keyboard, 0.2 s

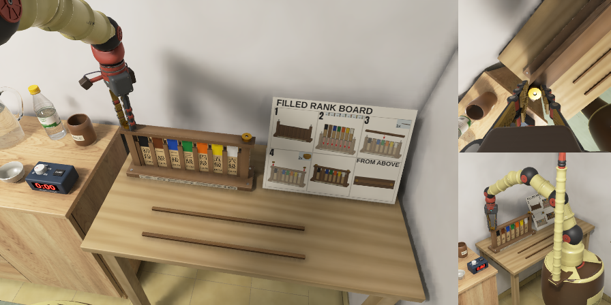R -306 617 735, 0 100 0, 61 0 -79, 28. Base. Camera 1605, 0 72 70, 100 0 0

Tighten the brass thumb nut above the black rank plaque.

> d1 s2 e22 x10
